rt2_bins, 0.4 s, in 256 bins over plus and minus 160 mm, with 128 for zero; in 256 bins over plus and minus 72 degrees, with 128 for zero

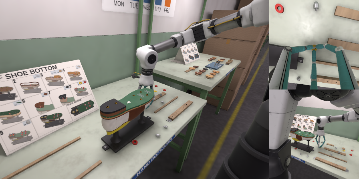R 493 -152 26, 0 0 -100, -57 -82 0, 11, tips 0 -10 198, 11 6 199, -11 6 199. Base. Camera 242 495 482, 39 -80 -45, -89 -46 5

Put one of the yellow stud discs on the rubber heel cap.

0 128 130 161 128 128 128 255 128 128 128 128 128 128 128 128 128 128 128 128
